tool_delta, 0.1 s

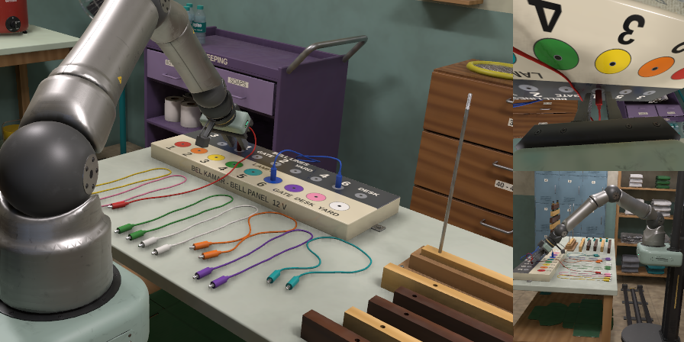R -16 511 1454, 30 74 60, -90 1 44, 24. Camera 573, 2 37 93, 100 -6 0

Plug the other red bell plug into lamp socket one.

R497502474500501501500
